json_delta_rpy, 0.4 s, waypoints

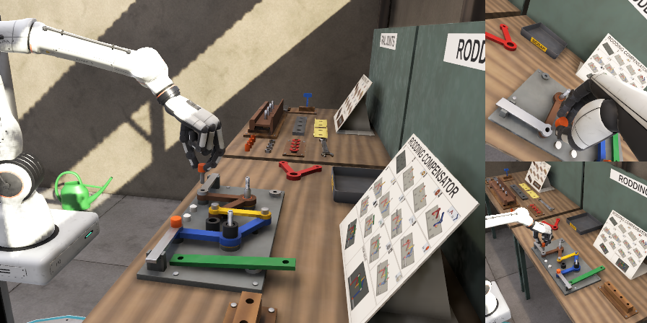R 534 136 989, 0 0 -100, 100 -4 0, 15, tips 22 48 176, 34 84 178, 8 84 178, -14 58 82, -30 59 74. Base. Camera 796 -900 1341, -13 94 -31, 99 15 2

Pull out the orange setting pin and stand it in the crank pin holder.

{"arm": {"position": {"x": 31.4, "y": -76.2, "z": 30.0}, "rotation": {"roll": 0.0, "pitch": 0.2, "yaw": 0.0}, "grip": 0.00, "thumb": {"thumb_x": 0.9, "thumb_y": 17.6, "thumb_z": -6.0}, "index": {"index_x": -1.9, "index_y": -8.2, "index_z": -3.3}, "middle": {"middle_x": -0.1, "middle_y": -9.1, "middle_z": -3.4}, "ring": {"ring_x": -1.0, "ring_y": 2.2, "ring_z": -3.0}, "little": {"little_x": 0.2, "little_y": 0.3, "little_z": -1.0}}, "base": {"forward": 0.3, "left": 0.6, "turn_left": 0.0}}
